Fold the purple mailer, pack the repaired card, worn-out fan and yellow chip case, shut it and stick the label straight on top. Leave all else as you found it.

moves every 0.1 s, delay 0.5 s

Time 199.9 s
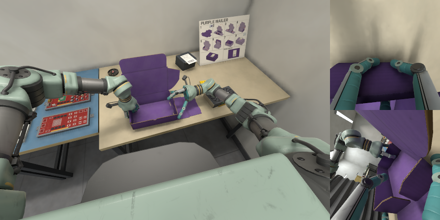C555 R509633358404511473510599503131t500500647i590555633m401558624e588603310 L453652348496599511427489568020t500523646i521490649m492497642e408557303 E487555

Ri501500499m501499501
Rm502500501
Rm503500502
Rm503500502
Ri501501499
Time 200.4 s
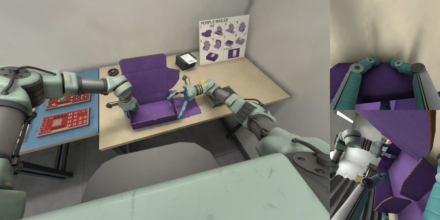C555 R509633358404510473510599503135t500500647i596557627m401557625e588603310 L453652348496599511427489568020t500523646i521490649m492497642e408557303 E487555

Rm501501501
R499498497500501500500m500501500
R500497493500502500500m500500499
R501497492500503500500m501498501
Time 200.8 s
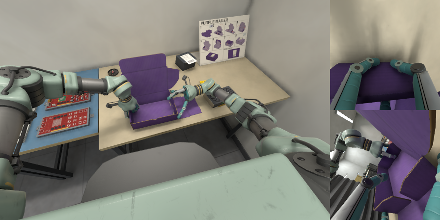C555 R509633358404510473510599503133t500500647i596556628m403556627e588603310 L453652348496599511427489568020t500523646i521490649m492497642e408557303 E487555

R499496492m502496503 L500500499
R496495495499501501500m499498500
R495495497499501502500m498500498
R495496498m498502498
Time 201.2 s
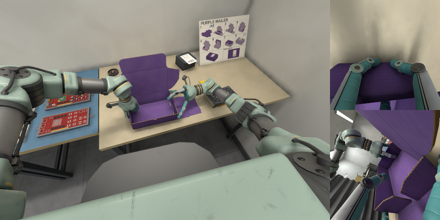C555 R509633358404511473510599503135t500500647i597557627m402558626e588603310 L453652348496599511427489568020t500523646i521490649m492497642e408557303 E487555

Rm497503497
Rm497505495
Ri499499501
Ri498499502m501500501
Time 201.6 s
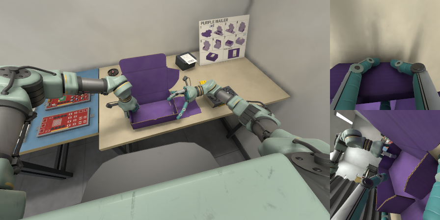C555 R509632356404510475510599503133t500500647i597557627m404554629e591604308 L453652348496599511427489568020t500523646i521490649m492497642e408557303 E487555

Ri498498502m499499499
Ri496497504
Ri490494509m508495509
Ri491495508m511494511
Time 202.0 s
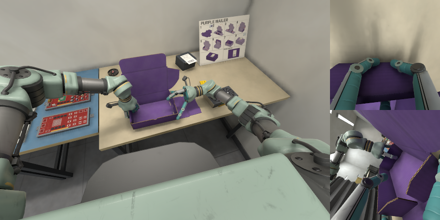C555 R508631356403509476509600502137t500500647i598557626m400558624e591605307 L453652348496599511427489568020t500523646i521489649m492497642e408557303 E487555

hold
Ri492498506m509497508
Rm508499506
hold
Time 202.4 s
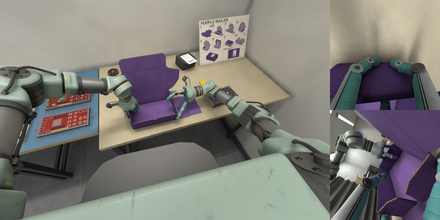C555 R508631356403509476509600502134t500500647i596555628m401557625e591605307 L453652348496599511427489568020t500523646i521489649m492497642e408557303 E487555

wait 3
R499502498
R499504498
R499505498
R499502498
hold
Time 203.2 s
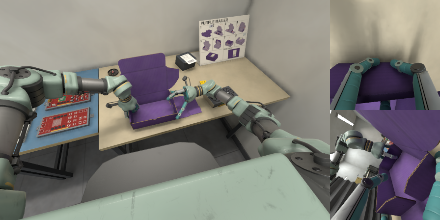C555 R508631356403509476509600502131t500500647i595553630m403554628e591604307 L453652348496599511427489568020t500523646i521489649m492497641e408557303 E487555

hold
Ri488495510m511496508
Ri487495510m511496509
hold
